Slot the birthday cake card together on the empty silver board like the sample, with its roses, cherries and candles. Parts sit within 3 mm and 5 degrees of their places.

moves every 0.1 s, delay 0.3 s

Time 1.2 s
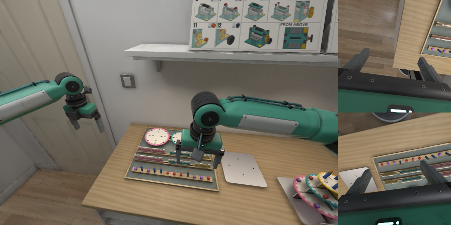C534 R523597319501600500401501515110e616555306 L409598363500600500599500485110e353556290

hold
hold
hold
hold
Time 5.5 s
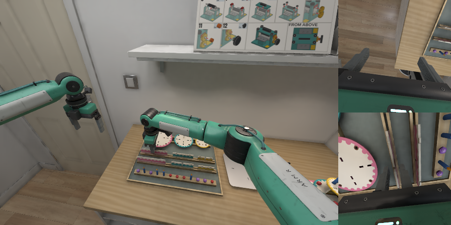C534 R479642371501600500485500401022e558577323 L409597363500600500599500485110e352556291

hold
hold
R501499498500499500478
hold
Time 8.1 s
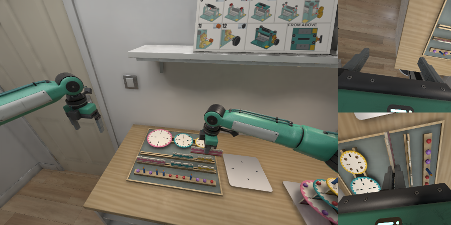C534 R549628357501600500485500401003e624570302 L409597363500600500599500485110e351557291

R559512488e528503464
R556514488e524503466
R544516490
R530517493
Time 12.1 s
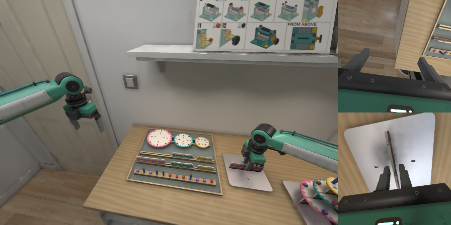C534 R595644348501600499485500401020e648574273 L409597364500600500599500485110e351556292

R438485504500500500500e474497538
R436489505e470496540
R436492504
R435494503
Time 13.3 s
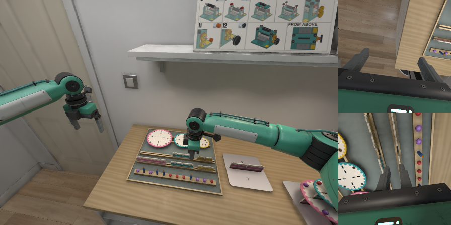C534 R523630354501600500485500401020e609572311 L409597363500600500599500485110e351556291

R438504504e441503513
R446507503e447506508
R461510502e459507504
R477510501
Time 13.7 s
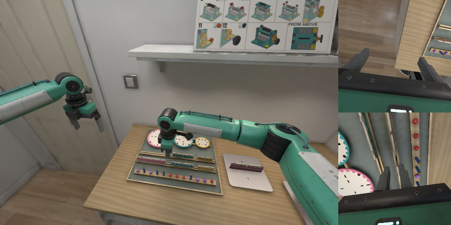C534 R496631356501600500485500401020e585573321 L409597363500600500599500485110e351556291

R491506500
hold
hold
hold
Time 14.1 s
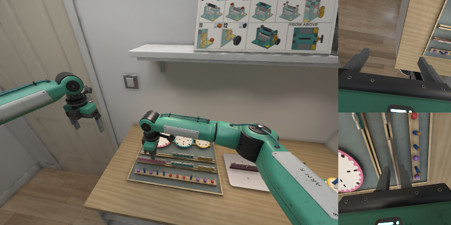C534 R480635357501600500485500401020e567575323 L410597363500600500599500485110e352556292

hold
hold
R502499499
hold
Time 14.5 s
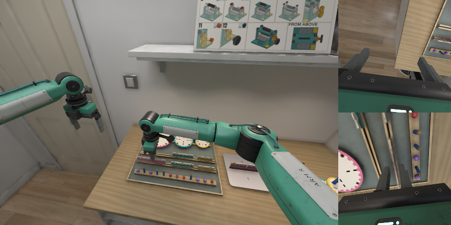C534 R480636357500600500485500401020e567576323 L409597363500600500599500485110e351556292

hold
hold
R501506499
R501512499
R501517499
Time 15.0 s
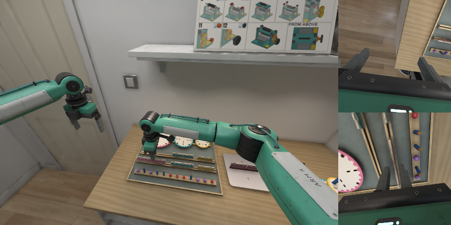C534 R480636357500600500485500401020e567576323 L409597363500600500599500485110e351556292

R501518499
R501515499
R501510499
R501505499
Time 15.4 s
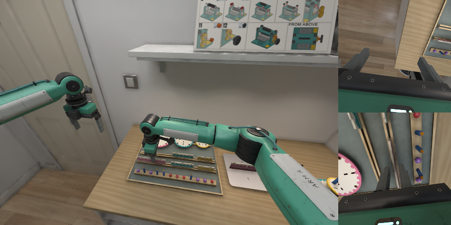C534 R481640357500600500485500401020e567578322 L409597363500600500599500485110e351556292

hold
hold
R500499499500500500480
hold
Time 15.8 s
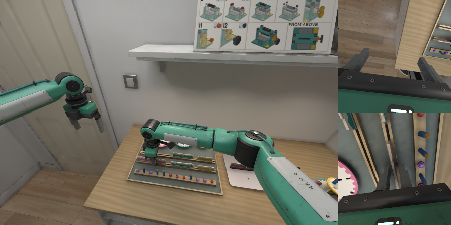C534 R481646357500600500485500401020e566581322 L409597363500600500599500485110e352556292

hold
hold
hold
hold
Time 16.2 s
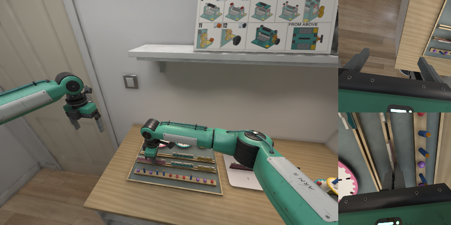C534 R481646357501600500485500401003e566582322 L409597363500600500599500485110e352556292

R502487498
R505474498501498500500
R519463498501492500500e519478502
R536460497500485500500e534475500
R551465497499480500500e545480496
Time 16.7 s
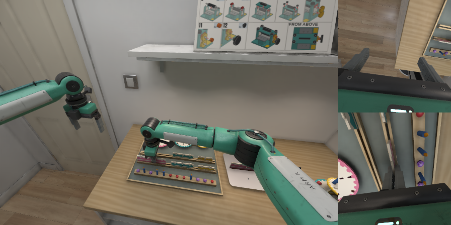C534 R481642357500600500486500401003e567581322 L409597363500600500599500485110e352556291

R561474497499477500500e552487491
R566482496499475500500e556491486
R567487496500474500500e555493482
R566492496500473500500e554495478
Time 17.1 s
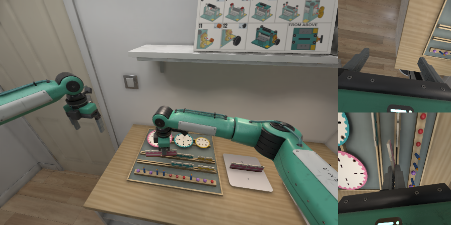C534 R497627356500600501509501400003e581571322 L409597363500600500599500485110e352556292

R567494496500472500500e553495474
R567497496500471499500e549498472
R567498496500471499500e547498469
R567500496500472500500e544497467
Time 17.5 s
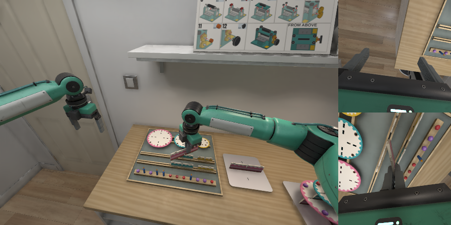C534 R525623355500600500547500412003e605568314 L409598363500600500599500485110e351557291

R568501496500472500500
R567503496500473499500
R566504496500475499500
R566506496500476500500e528500466
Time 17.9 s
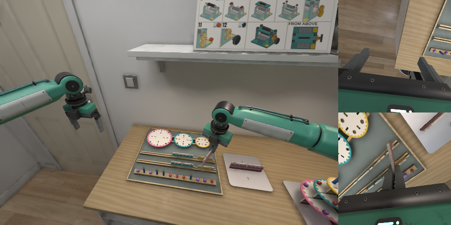C534 R554622354500600500579500439003e627565300 L409596363500600500599500485110e351556291

R563508497500479500500e524499468
R552511497500484500500
R538513497500489499500
R521511499
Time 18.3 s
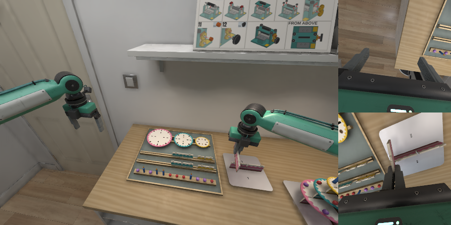C534 R582624353500600500596500472003e642566284 L409596364500600500599500485110e351557292

R506508499
R500505499
R499502499
hold
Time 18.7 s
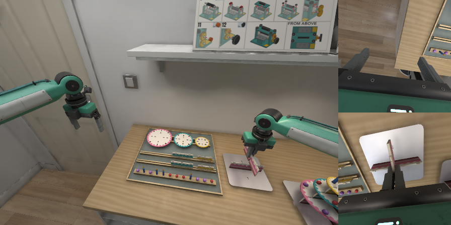C534 R596629352501600499599499485003e647568275 L409597364500600500599500485110e351556292

R500500499
hold
hold
hold
hold
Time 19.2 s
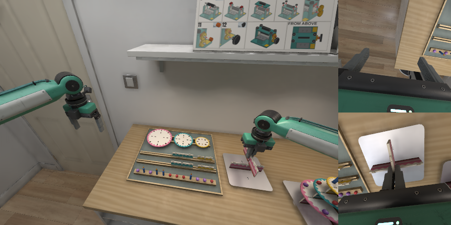C534 R596631352501600499599499484003e647568275 L409597364500600500599500485110e351556292

hold
R499499498
hold
R500499499
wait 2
R501500498501499501500
R501501498
R501503498
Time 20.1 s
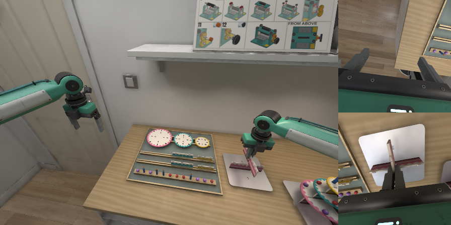C534 R596631352501600499599499484003e647568275 L409597364500600500599500485110e351556292

R500503498
R500504499
R500504499
R500505499
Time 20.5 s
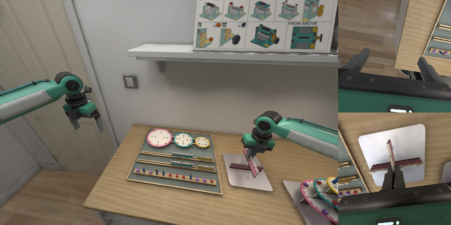C534 R596632352500600500599500485003e648569275 L409597364500600500599500485110e351556292

R500505499
R500505499
R501504499
R501505499
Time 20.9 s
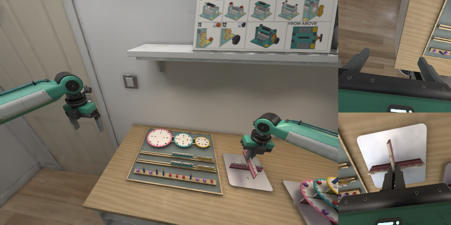C534 R596634352500600500599500485003e648570274 L409597364500600500599500485110e351556292

R500506499
R500506499
R500505499
R501505499
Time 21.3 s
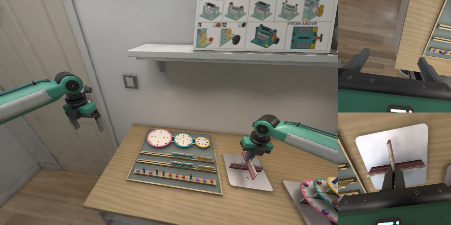C534 R596636352500600500599500485003e648571275 L409597364500600500599500485110e351556292

R501506499
R500506499
R500505499
R500505499
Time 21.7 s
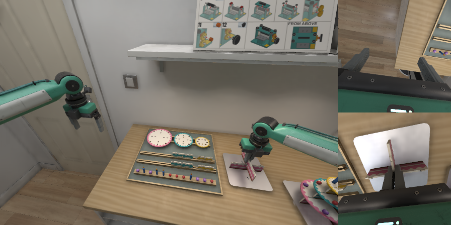C534 R596638352500600500599500485003e647572275 L409597364500600500599500485110e351556292

R501506499
R501506499
R500505499
R500504499
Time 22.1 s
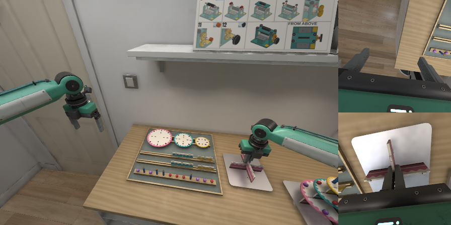C534 R596641352500600500599500485003e647573275 L409597364500600500599500485110e351556292

R500504499
R500504499
R501503499
R501502499
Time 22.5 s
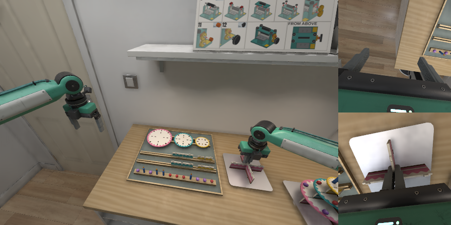C534 R596643352500600500599500485003e647574275 L409597364500600500599500485110e351556292

R500502499
hold
hold
R501499499500500500500
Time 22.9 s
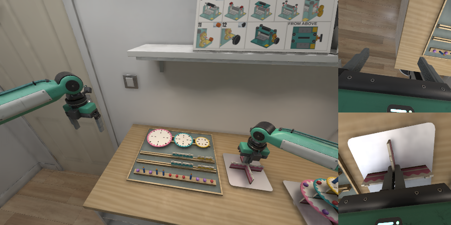C534 R596645352500600500599500485003e647574275 L409597364500600500599500485110e351556292

hold
hold
hold
R500499499500500500517
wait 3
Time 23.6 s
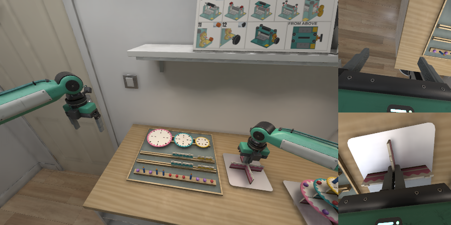C534 R596645352500600500599500485003e647574275 L409597364500600500599500485110e351556292

R500494499 L504501501500499500460
R499482499 L513507505501498499460
R491473505500506500500 L525512511503495499460
R474473517498518500500 L537513519505491498460
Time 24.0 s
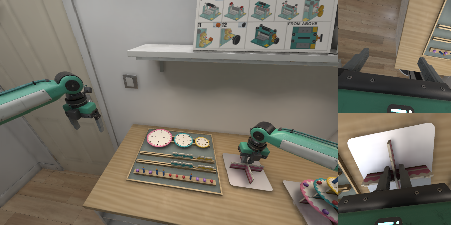C534 R596644352500600500599500485020e647574275 L409597364500600500599500485107e351556292

R458478527495529500480 L547514525507488498460
R452485531494534501500e463497547 L552515528508486498460
R452490530495536502500e463499541 L552516528510485498500
R455493527496537502500e462502538 L552518526511484498500
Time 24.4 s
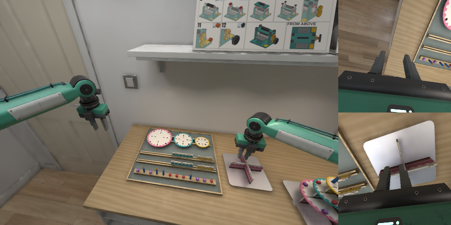C534 R588634357500600498595499468019e644572280 L421602371502600506600499495030e355557299

R457494525496537503500e464504532 L550521525511484498500e534505533
R458495525496537504500e466504527 L548528524510484499500
R459496526497537504500 L542534522510485499500
R460498527497537504500 L532541518509487500500
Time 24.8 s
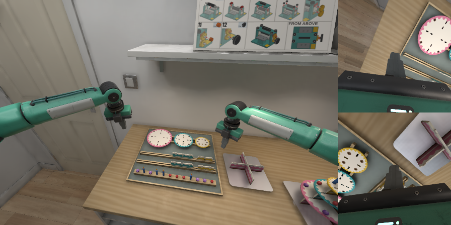C534 R568631369494599491565497424000e629571297 L444610382501598520598495517000e367558313

R459498526498537505500 L522543512507489500500
R459497526499536505500 L511536506505493500500
R459498526500536505500e469503516 L503525501503496500500
R459498527500537505500e468501515 L500512499
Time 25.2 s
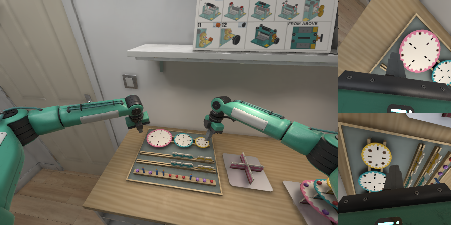C534 R550630381483598492515495401000e614573308 L460626391496595532593492536000e381563325

R458499529501537506500e466502515
R457500531502537506500
R455502533503536505500
R454503534503535504500
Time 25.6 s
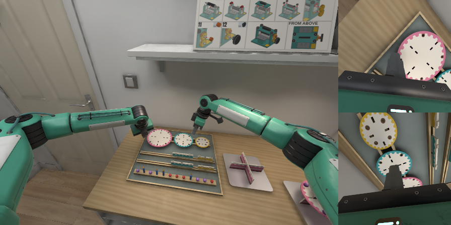C534 R532629393475597503462493408000e602574314 L462635393494594535591490541000e385569327

R457506532503531504500
R467510524503522503500
R481511514502513501500
R494505505
